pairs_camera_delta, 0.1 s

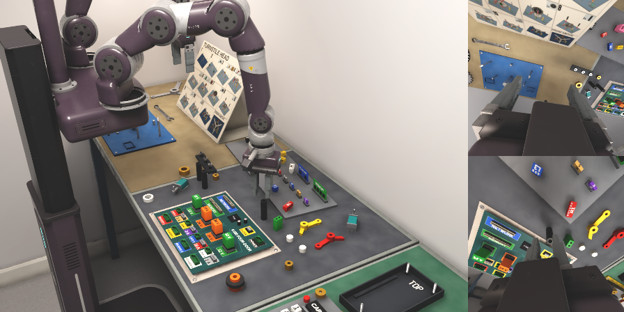R 78 99 1398, 3 88 48, 95 12 -28, 27. L -176 -318 1751, 3 88 48, 51 40 -76, 94. Base. Camera 846, -3 -88 -48

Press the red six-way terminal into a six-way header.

R: position x=+53 y=-4 z=+11 rotation rx=+0.9 ry=+13.9 rz=+7.4 | L: position x=+0 y=+0 z=+0 rotation rx=-0.1 ry=+0.0 rz=+0.0 | base forward=+0 left=+0 turn_left=+0.0
